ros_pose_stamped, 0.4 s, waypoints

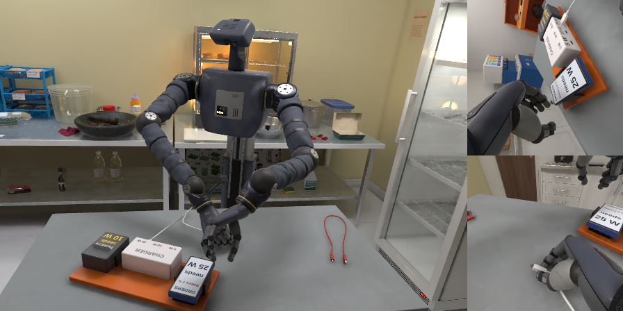R 534 177 14, -27 51 -82, 88 47 0, 0, tips 17 38 124, 16 56 125, 6 44 68, -10 40 60, -21 40 54. L 758 219 127, 54 20 -82, -35 94 0, 28, tips 15 -25 124, 21 -68 125, 4 -68 125, -12 -69 122, -28 -71 109. Base. Camera 1413 431 666, -89 -27 -35, -31 95 6
right_pose: {position: {x: 0.5344, y: 0.1767, z: 0.0139}, orientation: {x: -0.490, y: -0.818, z: -0.155, w: 0.260}}
right_gripper: {position: 0.0000}
right_thumb: {thumb_x: 0.0166, thumb_y: 0.0379, thumb_z: 0.1244}
right_index: {index_x: 0.0161, index_y: 0.0563, index_z: 0.1254}
right_middle: {middle_x: 0.0063, middle_y: 0.0438, middle_z: 0.0682}
right_ring: {ring_x: -0.0096, ring_y: 0.0400, ring_z: 0.0603}
right_little: {little_x: -0.0209, little_y: 0.0400, little_z: 0.0545}
left_pose: {position: {x: 0.7582, y: 0.2185, z: 0.1274}, orientation: {x: -0.169, y: 0.939, z: 0.054, w: 0.296}}
left_gripper: {position: 0.0278}
left_thumb: {thumb_x: 0.0150, thumb_y: -0.0253, thumb_z: 0.1242}
left_index: {index_x: 0.0211, index_y: -0.0680, index_z: 0.1255}
left_middle: {middle_x: 0.0041, middle_y: -0.0682, middle_z: 0.1255}
left_ring: {ring_x: -0.0125, ring_y: -0.0687, ring_z: 0.1217}
left_little: {little_x: -0.0276, little_y: -0.0707, little_z: 0.1094}
base: {forward: 0.0000, left: 0.0000, turn_left: 0.000}

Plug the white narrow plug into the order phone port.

right_pose: {position: {x: 0.5324, y: 0.1745, z: 0.0639}, orientation: {x: -0.492, y: -0.817, z: -0.154, w: 0.259}}
right_thumb: {thumb_x: 0.0158, thumb_y: 0.0468, thumb_z: 0.1214}
right_index: {index_x: 0.0171, index_y: 0.0483, index_z: 0.1224}
right_middle: {middle_x: 0.0063, middle_y: 0.0439, middle_z: 0.0633}
right_ring: {ring_x: -0.0096, ring_y: 0.0410, ring_z: 0.0573}
right_little: {little_x: -0.0211, little_y: 0.0409, little_z: 0.0517}
left_pose: {position: {x: 0.7586, y: 0.2185, z: 0.1271}, orientation: {x: -0.171, y: 0.938, z: 0.053, w: 0.296}}
left_gripper: {position: 0.0284}
left_thumb: {thumb_x: 0.0152, thumb_y: -0.0259, thumb_z: 0.1249}
left_index: {index_x: 0.0210, index_y: -0.0688, index_z: 0.1258}
left_middle: {middle_x: 0.0041, middle_y: -0.0686, middle_z: 0.1254}
left_ring: {ring_x: -0.0124, ring_y: -0.0690, ring_z: 0.1217}
left_little: {little_x: -0.0276, little_y: -0.0711, little_z: 0.1094}
base: {forward: 0.0008, left: 0.0000, turn_left: -0.001}
